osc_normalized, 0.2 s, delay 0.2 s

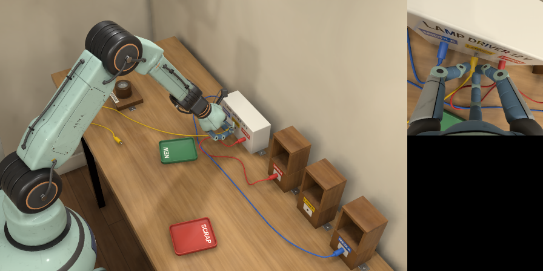R 605 107 45, 55 -5 -83, -19 -98 -7, 5, tips 0 -18 146, 6 4 146, -4 5 142. Base. Camera -18 -844 1155, 35 62 -71, 87 -49 -1

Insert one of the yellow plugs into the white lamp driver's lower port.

[0.047, -0.001, 0.000, 0.000, 0.000, 0.000, 0.60, 0.000, 0.031, -0.031, -0.032, -0.018, -0.050, 0.030, -0.018, -0.049, 0.000, 0.000, 0.000]
